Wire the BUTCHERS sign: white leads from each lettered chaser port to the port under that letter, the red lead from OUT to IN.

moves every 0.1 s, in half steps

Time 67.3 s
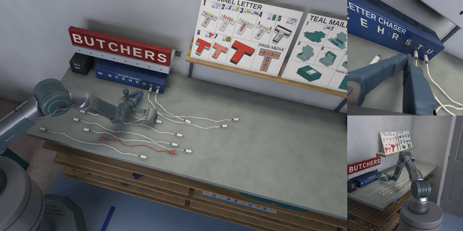C556 R480805493532538587595484472000e410708402

R512508529
hold
R500500500
R501502498
R501502496
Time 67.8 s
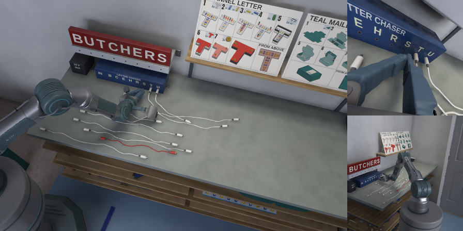C556 R481806497534538586594482470000e410710404

R497490489
R487472480
R469460470500494500500
R449458466502488501500
R429468473504482501500
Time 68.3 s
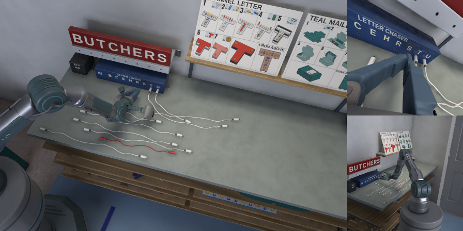C556 R474798491530537588595482475000e408701401

R415484483504480501523
R420510497502480501500
R435528510502484501534
R460540515502488501500
R482538518
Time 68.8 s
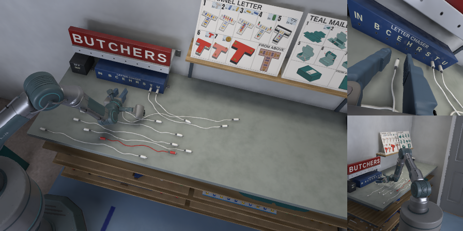C556 R458802492519535592598483487034e405699402

R497524512
R498512506500498500500
R501502498
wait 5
R502502499
hold
hold
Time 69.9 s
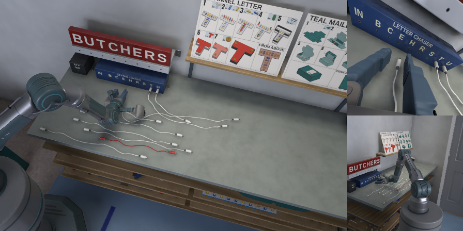C556 R458804494518536592598483488034e406702403

hold
R506514508502502501486
R509526517502504501500
R507532519
R505524510
R503520503
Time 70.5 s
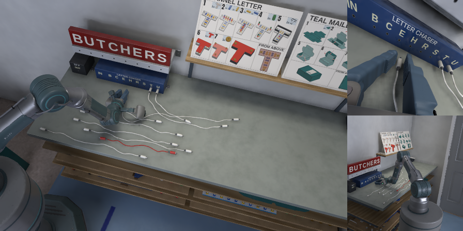C556 R459809497519535592598483486020e407707406

R502516501
R501510498
R501508496
R501508496498500499480
hold
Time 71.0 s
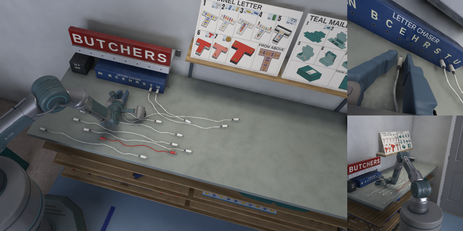C556 R459810497519535592598483486020e408708406

hold
hold
hold
hold
R504486493
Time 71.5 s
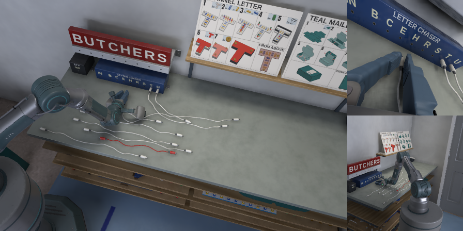C556 R459811497519535592598483486010e407708407

R508466486500502500500
R528448475500506500500
R549452469499510502500
R574474470498514501500
R585498479498518501500
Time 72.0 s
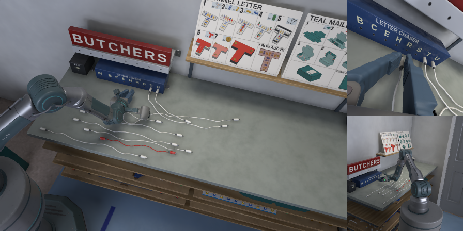C556 R470801492526536589596483479010e407701401

R579516500498518499500
R562522522498514499500
R539522537498510499500
R523516536
R508510523500504500500
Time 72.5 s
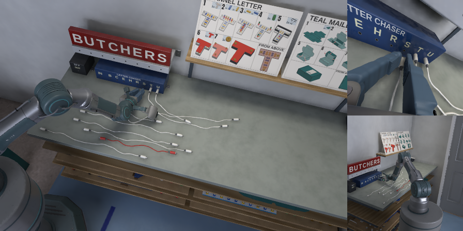C556 R481805497533538586594483471010e410710404

hold
hold
hold
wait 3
R508500507502502501500
R513498514
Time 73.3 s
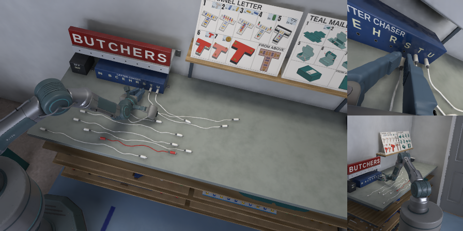C556 R482805498534538586594483470010e410711405

R511500518502502499500
R508500515502502499500
R505502512
R504500507
R504502507
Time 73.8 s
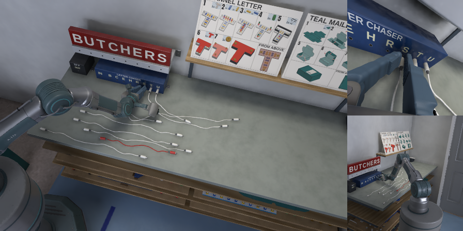C556 R484805503536536586593483468010e409713407

R504502507
R504502507
R503502509
R505502512
R505502512
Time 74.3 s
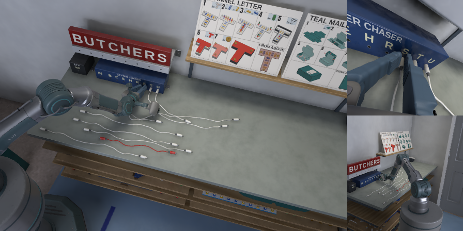C556 R484805504536536586593483468010e409714408

R506502514
R506502514
hold
hold
R503502505
R501502498500500500510
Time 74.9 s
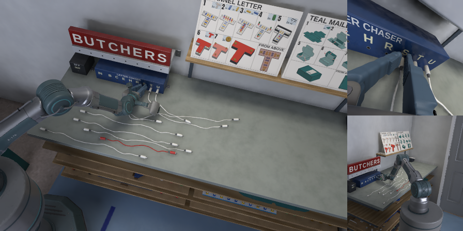C556 R484805505536536586593483468010e409715408

R501502496
hold
hold
hold
hold
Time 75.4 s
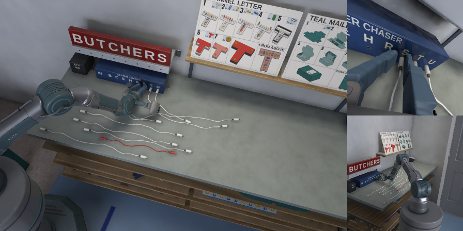C556 R484805505536536586593483469020e409715408

R498490487
R491478472
R476462460500496500500
R459458457500486500500
R431458457502472501500
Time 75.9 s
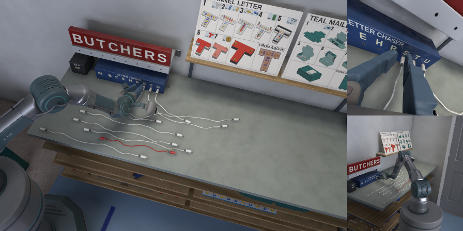C556 R478797497531536588595482474020e408705404

R407464460502458501500
R393472466502448501500
R387480473499442502503
R386488477499440502500
R389490480501440502504
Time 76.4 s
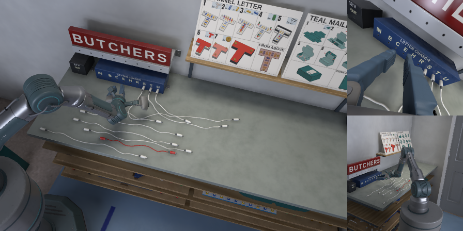C556 R451791490491536593597482517025e407696397

R391496480501442502500
R392500483502442501500
R392500483502440501500
R392502483502440501503
R393506481499442502500
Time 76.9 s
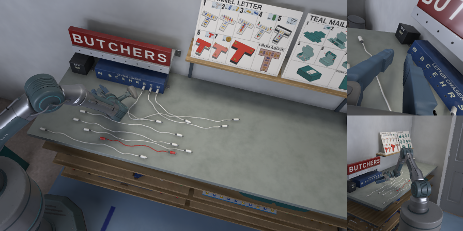C556 R425791487448535578578482560028e407698399

R394508483500442500500
R392512485502442501500
R392516485502442501504
R392522485499442502500
R394530485499444502500
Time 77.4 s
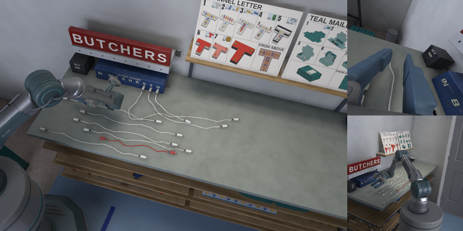C556 R401794483420536548545482588032e403703409

R405536489501452502500
R423540492502462501500
R447538497502474501500
R465534500500484500503
R484522499
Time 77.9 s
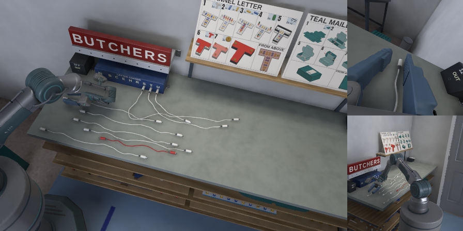C556 R383803482409535522517482597032e398712419

R494510498500498500500
hold
hold
R502500499
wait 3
R488514507500500500485
R475528515
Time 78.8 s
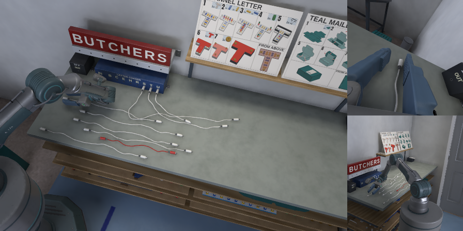C556 R381804483409535522516482597035e397713420

R475534515
R488528507
R498520499
R499516498
hold
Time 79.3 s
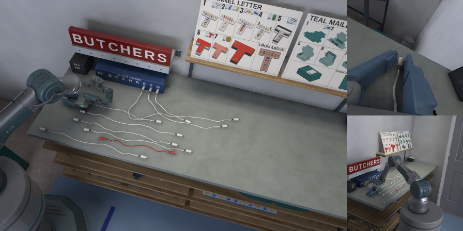C556 R378810485409535521516483597020e396718423

R501506498
R501506498500500500480
hold
hold
hold
hold
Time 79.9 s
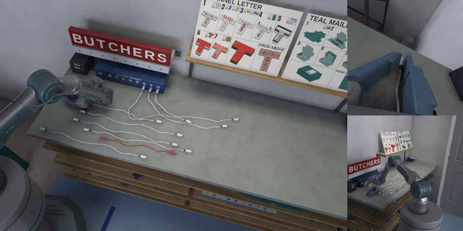C556 R378811485409535521516483597011e396718423

hold
hold
hold
R511480497500502500500
R522458496500506500500
R545440495500520500500
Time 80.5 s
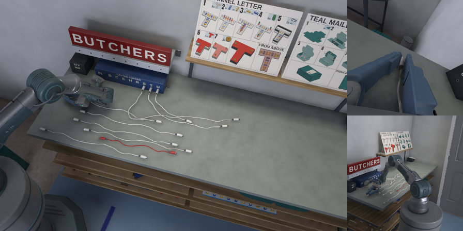C556 R379807485409535523518483597010e397715421

R566442495500534500500
R593452494500546500500
R607466496500552500500
R614480496500556500500
R611488497498558499500
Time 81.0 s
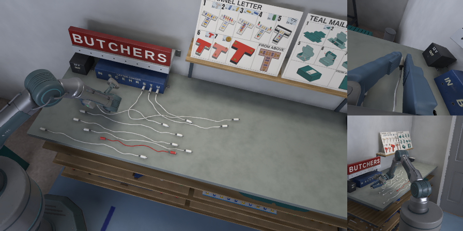C556 R399797484422535551549483586010e403703408

R609496499498558499500
R609502499498556499500
R608506501499556498500
R608508501499558498500
R608512503498558499500
